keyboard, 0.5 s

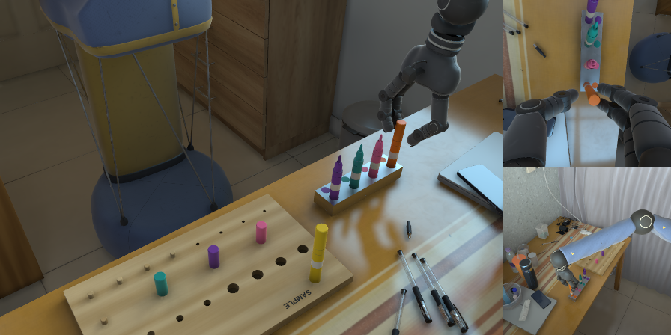R 309 554 792, -16 99 2, -56 -10 82, 31, tips 0 -27 176, 15 26 178, -15 28 179. Base. Camera 686, 0 64 77, 100 0 0

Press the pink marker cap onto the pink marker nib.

> r19 x1
